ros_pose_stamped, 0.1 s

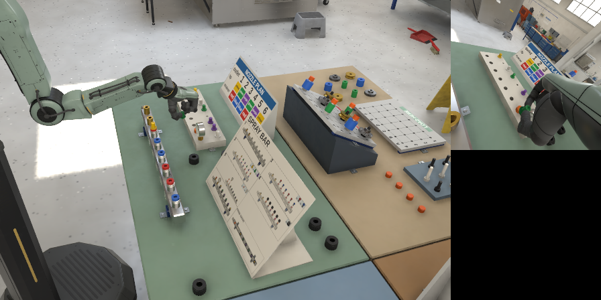R 541 -203 123, 8 0 -100, 100 0 8, 1, tips 22 41 128, 25 68 130, 8 54 76, -13 52 67. Base. Camera -339 -1176 977, 60 52 -61, 67 -74 3
pose: {position: {x: 0.5410, y: -0.2030, z: 0.1229}, orientation: {x: 0.706, y: 0.707, z: 0.026, w: 0.028}}
gripper: {position: 0.0009}
thumb: {thumb_x: 0.0221, thumb_y: 0.0409, thumb_z: 0.1280}
index: {index_x: 0.0245, index_y: 0.0683, index_z: 0.1298}
middle: {middle_x: 0.0084, middle_y: 0.0537, middle_z: 0.0762}
ring: {ring_x: -0.0135, ring_y: 0.0519, ring_z: 0.0675}
base: {forward: 0.0000, left: 0.0000, turn_left: 0.000}

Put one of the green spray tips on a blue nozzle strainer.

pose: {position: {x: 0.4936, y: -0.2130, z: 0.1358}, orientation: {x: 0.690, y: 0.723, z: 0.024, w: 0.021}}
gripper: {position: 0.0000}
thumb: {thumb_x: 0.0232, thumb_y: 0.0479, thumb_z: 0.1250}
index: {index_x: 0.0256, index_y: 0.0616, index_z: 0.1266}
middle: {middle_x: 0.0085, middle_y: 0.0533, middle_z: 0.0765}
ring: {ring_x: -0.0135, ring_y: 0.0520, ring_z: 0.0675}
base: {forward: -0.0001, left: 0.0000, turn_left: 0.000}
